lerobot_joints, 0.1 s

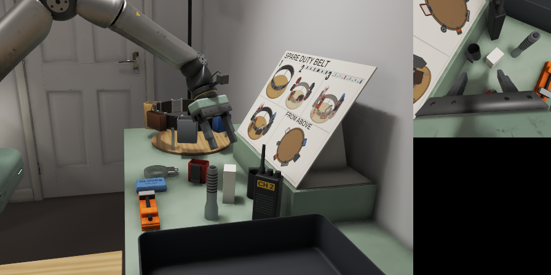R joints 11 42 25 84 -58 57 -83, 694 -54 134, 28 -46 -84, -85 -53 1, 67. Torso joints 521. Camera 448 -888 434, 22 92 -32, 97 -23 2
{"j1.pos": 11.4, "j2.pos": 42.0, "j3.pos": 24.7, "j4.pos": 83.6, "j5.pos": -57.6, "j6.pos": 56.6, "j7.pos": -83.4, "grip.pos": 61, "t1.pos": 520.8}

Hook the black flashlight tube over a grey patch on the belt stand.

{"j1.pos": 17.5, "j2.pos": 41.4, "j3.pos": 27.7, "j4.pos": 86.1, "j5.pos": -59.4, "j6.pos": 47.1, "j7.pos": -97.0, "grip.pos": 61, "t1.pos": 520.7}
